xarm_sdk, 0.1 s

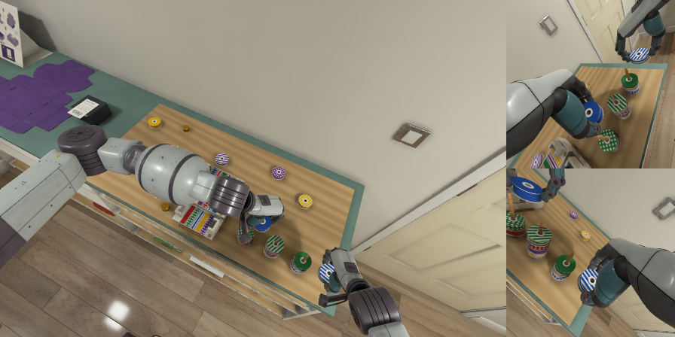R 565 -449 145, 0 -1 -100, 97 24 0, 52, tips 21 21 153, 30 93 154, 5 93 154. L 602 -194 200, 0 0 -100, -77 64 0, 52, tips 22 -21 153, 30 -93 155, 5 -93 155. Base. Camera 280 -222 944, 55 16 -82, 42 -90 10
right.set_servo_cartesian([564.9, -448.9, 145.1, 180.0, 0.4, 103.8])
right.set_gripper_position(372)
right.move_thumb(21.1, 20.8, 153.0)
right.move_index(30.1, 93.4, 154.5)
right.move_middle(5.4, 93.3, 154.4)
left.set_servo_cartesian([602.0, -193.8, 200.2, 180.0, -0.1, -130.0])
left.set_gripper_position(372)
left.move_thumb(21.9, -20.6, 153.4)
left.move_index(30.0, -92.9, 154.8)
left.move_middle(5.5, -93.3, 154.7)
base.move(0.0, 0.0, 0.0)

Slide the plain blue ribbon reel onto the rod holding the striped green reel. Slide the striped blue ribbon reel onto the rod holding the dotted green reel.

right.set_servo_cartesian([564.8, -449.0, 145.1, 179.9, 0.3, 103.8])
right.set_gripper_position(263)
right.move_thumb(22.1, 35.4, 151.0)
right.move_index(30.1, 84.9, 153.5)
right.move_middle(5.6, 88.9, 153.5)
left.set_servo_cartesian([587.9, -244.2, 197.0, 180.3, -0.1, -133.1])
left.set_gripper_position(265)
left.move_thumb(22.3, -30.2, 152.4)
left.move_index(29.2, -86.3, 153.8)
left.move_middle(5.9, -89.5, 153.8)
